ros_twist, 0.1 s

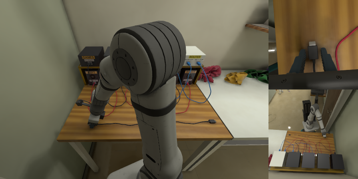R 418 212 797, 13 35 -93, 94 -34 0, 33. Base. Head -21 41. Camera 2 119 1359, 70 -27 -66, -36 -93 0

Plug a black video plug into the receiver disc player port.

twist: {linear: {x: 0.000, y: 0.000, z: 0.000}, angular: {x: 0.00, y: 0.00, z: 0.00}}
gripper: {position: 0.000}
cmd_vel: {linear: {x: 0.000, y: 0.000}, angular: {z: 0.00}}
head: {pan: 0.00, tilt: 0.00}
